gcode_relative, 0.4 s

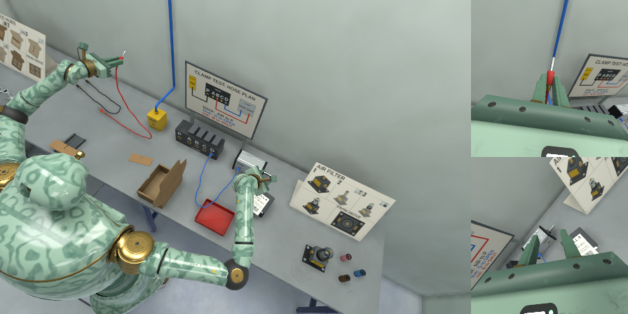R 560 -510 1175, 74 -29 -60, -55 -78 -30, 42. L 660 294 1337, 96 -22 -19, -23 -97 -4, 13. Base. Camera -13 -457 2064, 55 10 -83, 42 -89 17

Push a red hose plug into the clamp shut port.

T2 G91 G1 X-0.2 Y0.6 Z0.6 A0.0 B0.0 C0.0 S0.4
